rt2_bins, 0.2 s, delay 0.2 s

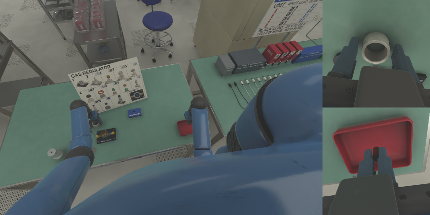R 342 -329 71, 0 0 -100, -17 -99 0, 11. L 591 236 23, 0 0 -100, -17 -99 0, 57. Base. Camera 91 -25 882, 45 -19 -87, -39 -92 0

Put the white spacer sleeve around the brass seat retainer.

0 128 128 128 128 128 128 255 128 128 129 128 128 128 164 128 128 128
